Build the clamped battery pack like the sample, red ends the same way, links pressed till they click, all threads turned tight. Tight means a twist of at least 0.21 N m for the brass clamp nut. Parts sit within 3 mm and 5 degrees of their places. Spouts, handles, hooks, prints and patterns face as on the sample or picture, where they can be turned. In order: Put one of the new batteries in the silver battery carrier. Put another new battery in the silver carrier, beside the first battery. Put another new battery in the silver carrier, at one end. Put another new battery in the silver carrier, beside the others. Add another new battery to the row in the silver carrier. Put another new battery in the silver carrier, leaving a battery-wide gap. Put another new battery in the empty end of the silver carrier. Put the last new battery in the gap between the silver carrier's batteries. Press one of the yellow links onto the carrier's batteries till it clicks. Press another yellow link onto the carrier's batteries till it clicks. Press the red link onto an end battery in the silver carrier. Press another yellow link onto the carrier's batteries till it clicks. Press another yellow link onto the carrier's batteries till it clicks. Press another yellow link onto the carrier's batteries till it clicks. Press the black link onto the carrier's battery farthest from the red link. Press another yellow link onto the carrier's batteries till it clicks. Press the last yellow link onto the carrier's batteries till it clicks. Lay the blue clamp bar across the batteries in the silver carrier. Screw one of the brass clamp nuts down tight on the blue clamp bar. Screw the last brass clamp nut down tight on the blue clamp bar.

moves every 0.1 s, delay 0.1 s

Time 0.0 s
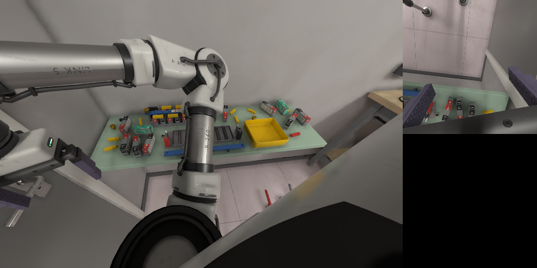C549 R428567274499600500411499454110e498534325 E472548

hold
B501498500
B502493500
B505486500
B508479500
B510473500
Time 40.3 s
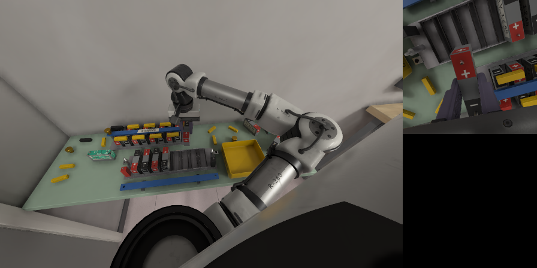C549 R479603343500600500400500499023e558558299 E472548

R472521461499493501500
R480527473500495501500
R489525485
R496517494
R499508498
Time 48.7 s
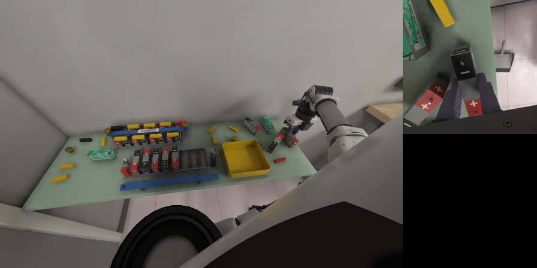C549 R606625358500600500599500517023e573566274 E472548

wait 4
R500491500
R499480500
R495466499
R487458496
R471459493
R454467489500501500500
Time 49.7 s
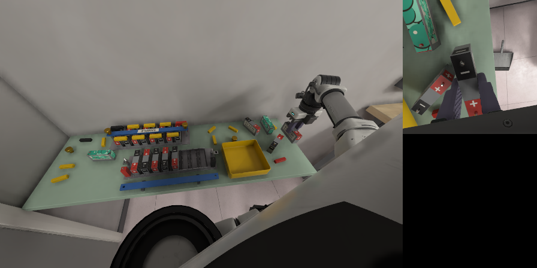C549 R603613357500600500599500517023e572560273 E472548

R443478486
R438487484500501501500
R436494484500501501500
R436496484
R436498484500501501500
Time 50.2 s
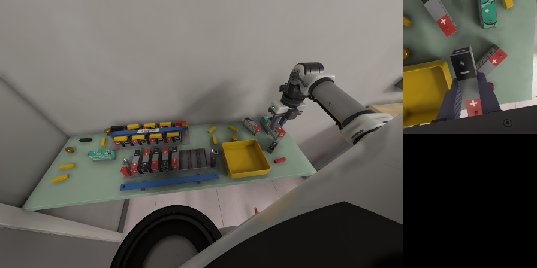C549 R574602350501600500599499515023e573550260 E472548

R435499484
R435499484500501500500
R435499484500501500500
R435499484500501501500e499504512
R435499485500501501500e500510518
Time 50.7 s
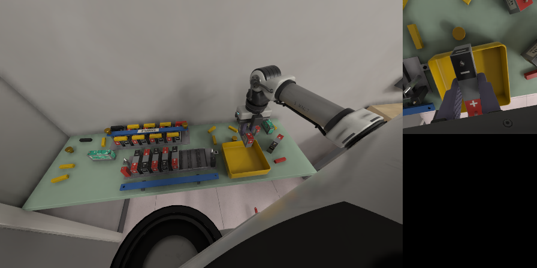C549 R539602342501600500599499514023e572544258 E472548

R435501485500501501500
R435503484
R436508484500501501500e491505535
R439513486e490512541
R450521489e490510536
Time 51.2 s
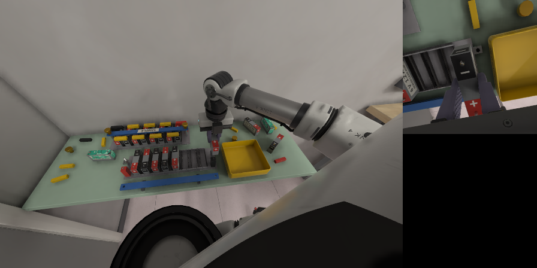C549 R505604333501600500599499512023e569546270 E472548

R464525491500501500500
R479522494
R491515498
R498508499
R500502500
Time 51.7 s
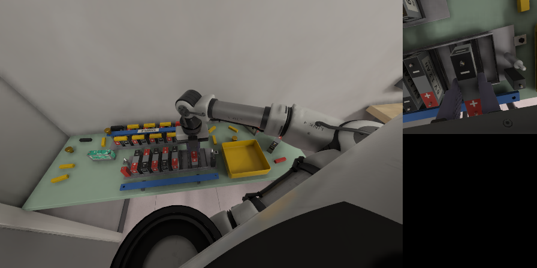C549 R488615330500600500599500511023e565549283 E472548

hold
hold
hold
R499506500
R499513501499499500500
R499516501
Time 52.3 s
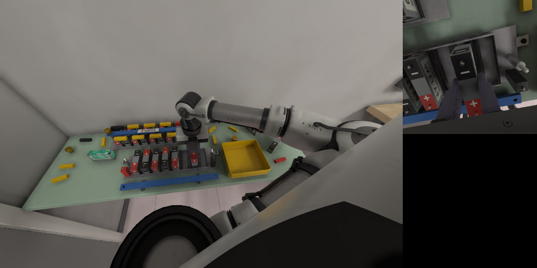C549 R488617330500600500599500511023e565550284 E472548

R500515500
R500512499
R500508500
R500504500
hold
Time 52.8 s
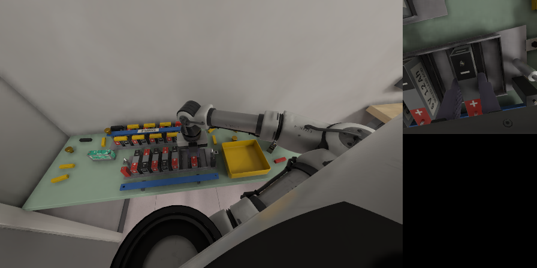C549 R488625330500600499599500512023e565553286 E472548

hold
R500501500500500500510
R500501500500500500507
hold
hold
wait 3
